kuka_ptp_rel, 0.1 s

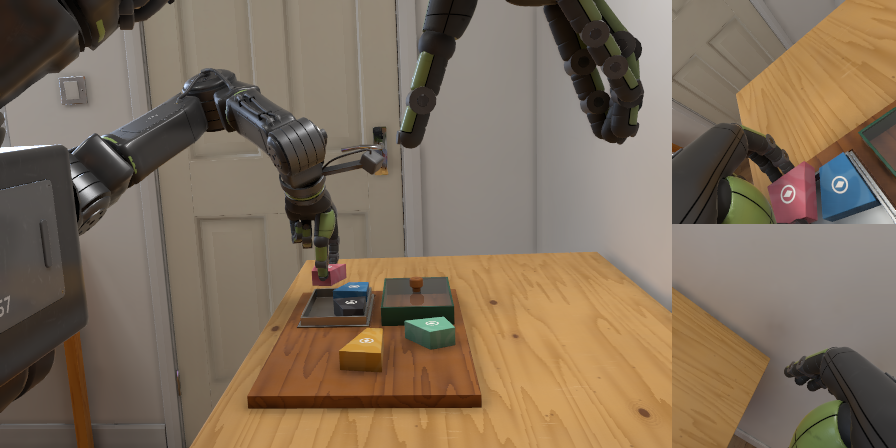R joints 113 37 -72 70 -104 95 -150, 583 -249 304, 0 0 -100, 100 0 0, 96, tips 15 -12 123, 21 106 124, 4 106 125, -13 107 122, -28 104 102. L joints 132 54 -131 122 87 -106 146, 385 347 71, 0 0 -100, -1 -100 0, 39, tips 15 -19 124, 24 -74 125, 7 -74 125, -10 -42 56, -22 -42 51. Torso joints 296. Base. Camera 523 -677 324, -11 98 -18, 99 10 -5

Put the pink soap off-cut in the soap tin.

L: PTP_REL {A1 -0.23, A2 0.01, A3 -0.06, A4 0.19, A5 -0.15, A6 0.13, A7 0.29}
L: GRIP(24.8)
